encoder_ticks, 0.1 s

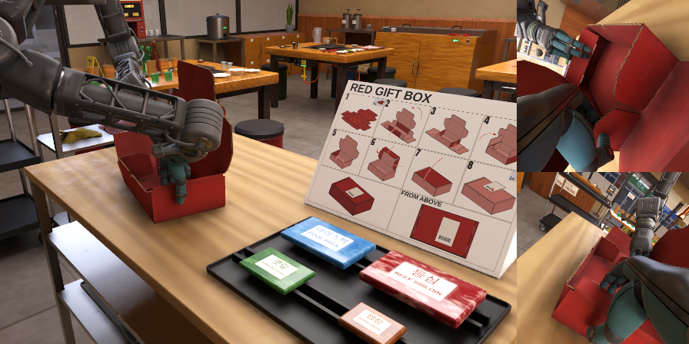R joints -35 40 13 102 86 -90 -115, 198 -365 881, -5 17 -98, -25 95 18, 63, tips 16 15 124, 24 93 125, 6 93 125, -10 40 66. L joints 12 18 -89 104 -23 -53 10, 220 -121 864, 49 7 -87, -14 99 0, 0, tips 19 -36 106, 19 -50 107, 6 -45 63, -10 -43 56. Torso joints 531. Base. Camera 156 -1242 1262, 23 90 -37, 97 -25 -1
1647,2498,2192,3203,3030,1027,744,63,16,15,124,24,93,125,6,93,125,-10,40,66,2186,2253,1031,3231,1787,1442,2159,0,19,-36,106,19,-50,107,6,-45,63,-10,-43,56,531,0,0,2048

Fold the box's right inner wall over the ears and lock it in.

1657,2498,2190,3187,3047,1014,736,60,15,18,124,23,93,125,6,93,125,-10,40,66,2186,2253,1031,3224,1786,1446,2161,0,20,-55,94,23,-34,95,6,-45,62,-10,-43,56,531,0,0,2048
